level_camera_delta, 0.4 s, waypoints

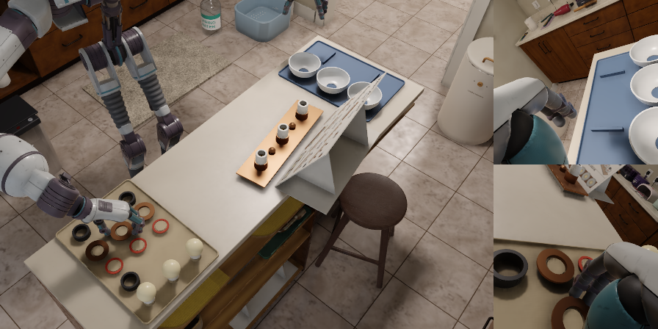R -382 1239 755, 0 100 1, 99 0 17, 60, tips 22 18 153, 34 98 155, 9 99 154. L 223 1073 1639, 0 100 -1, -99 0 14, 119, tips 22 14 152, 34 -130 153, 9 -130 155. Camera 1267, 0 78 63, 100 0 0

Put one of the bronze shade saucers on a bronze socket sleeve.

R525460521500500500485t500516498i499492499m500491498 Lt500500500i499501500m500500500
